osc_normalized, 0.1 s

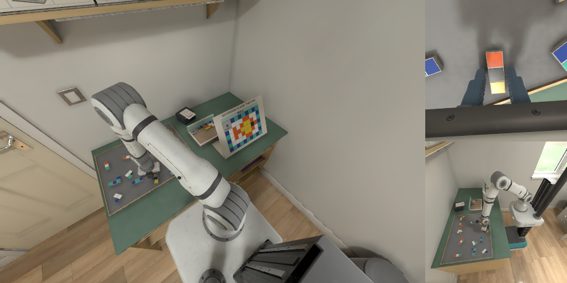R 487 170 27, -1 0 -100, -33 -94 0, 29. Base. Head -36 51. Camera -14 106 827, 51 -37 -78, -58 -81 0

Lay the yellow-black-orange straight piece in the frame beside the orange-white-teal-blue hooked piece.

[0.000, -0.001, -0.002, 0.000, 0.000, 0.000, 0.48, 0.000, 0.000, 0.000, 0.000, 0.000]
